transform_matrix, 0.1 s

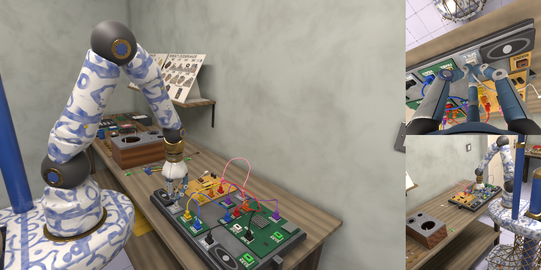R 376 -8 99, 0 0 -100, 78 63 0, 1, tips 0 -10 148, 7 3 146, -7 3 148. Base. Camera 17 -637 588, 57 75 -33, 80 -60 2
matrix: -0.627 0.779 0.004 0.376 0.779 0.627 0.000 -0.008 -0.002 0.003 -1.000 0.099; gripper: 0.001; thumb: 0.000 -0.010 0.148; index: 0.007 0.003 0.146; middle: -0.007 0.003 0.148
base: 0.000 0.000 0.000

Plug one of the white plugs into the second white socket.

matrix: -0.625 0.781 0.005 0.377 0.781 0.625 0.001 -0.009 -0.002 0.004 -1.000 0.098; gripper: 0.000; thumb: 0.000 -0.005 0.143; index: 0.005 0.002 0.145; middle: 0.000 -0.002 0.142
